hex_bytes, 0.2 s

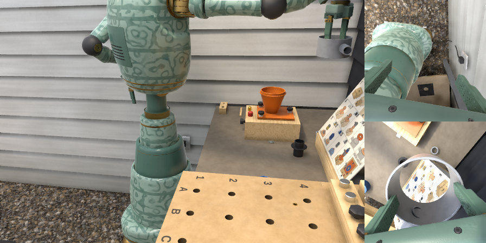R 573 206 1249, 0 100 1, 80 -1 59, 94. L -254 579 1719, 10 99 -5, 54 -1 84, 110. Base. Camera 1395, -1 39 92, 100 4 0

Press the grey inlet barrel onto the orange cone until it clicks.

94B7F28D48017FC405132800800800800800800000800800800
